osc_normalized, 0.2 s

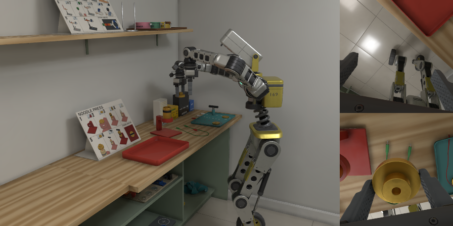R 489 -332 251, -1 0 -100, -48 -88 1, 66. L 428 232 385, 0 0 -100, 0 -100 0, 110. Base. Camera 455 2168 757, 4 -97 -25, -100 -4 -1

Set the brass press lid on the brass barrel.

[0.192, 0.304, 0.037, -0.002, 0.010, 0.408, 0.01, 0.000, 0.000, 0.000, 0.000, 0.000, 0.000, -1.00, 0.000, 0.000, 0.000]
